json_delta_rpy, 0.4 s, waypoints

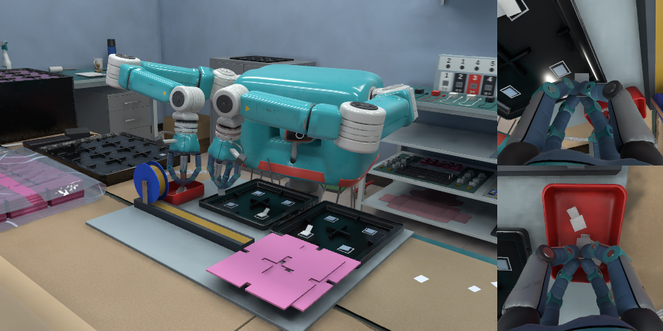R 404 -179 805, 17 4 -99, -80 -57 -16, 7, tips 0 -11 123, 11 0 123, 0 10 123, -11 0 122. L 420 -44 829, -5 -16 -99, 98 16 -7, 1, tips 0 8 122, 8 0 122, 0 -7 122, -7 0 122. Base. Camera 1293 535 1219, -82 -48 -31, -51 86 2

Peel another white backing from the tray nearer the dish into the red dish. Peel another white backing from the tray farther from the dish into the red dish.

{"right": {"position": {"x": -1.8, "y": -63.6, "z": 20.2}, "rotation": {"roll": -1.2, "pitch": 4.9, "yaw": 0.0}, "grip": 0.17, "thumb": {"thumb_x": 0.0, "thumb_y": -6.8, "thumb_z": 0.0}, "index": {"index_x": 7.1, "index_y": 0.0, "index_z": 0.0}, "middle": {"middle_x": 0.0, "middle_y": 8.1, "middle_z": 0.0}, "ring": {"ring_x": -6.0, "ring_y": 0.0, "ring_z": 1.0}}, "left": {"position": {"x": -11.9, "y": -110.6, "z": 3.9}, "rotation": {"roll": -7.6, "pitch": -3.1, "yaw": -11.6}, "grip": 0.00, "thumb": {"thumb_x": 0.0, "thumb_y": -8.0, "thumb_z": -4.0}, "index": {"index_x": -15.2, "index_y": -1.0, "index_z": -9.2}, "middle": {"middle_x": 0.0, "middle_y": 14.1, "middle_z": -8.0}, "ring": {"ring_x": 15.1, "ring_y": 0.0, "ring_z": -9.2}}}
